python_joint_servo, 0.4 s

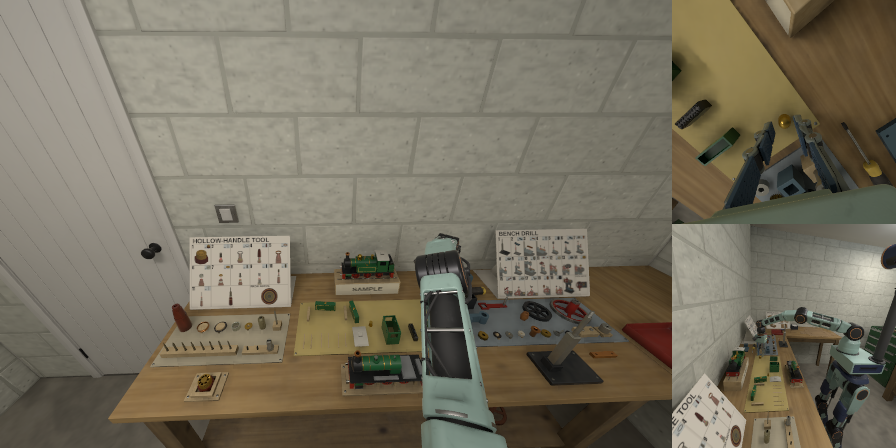R joints 14 74 -27 45 28 65 78, 655 -277 44, 0 -1 -100, 93 -38 1, 35. Torso joints 453. Base. Camera 11 132 760, 88 -3 -48, -3 -100 0
arm.servo_j([0.246, 1.295, -0.466, 0.778, 0.491, 1.141, 1.359])
arm.gripper.move(0.035)
torso.move(0.453)
base.move(0.000, 0.000, 0.000)

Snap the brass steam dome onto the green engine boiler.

arm.servo_j([0.252, 1.328, -0.459, 0.767, 0.495, 1.114, 1.358])
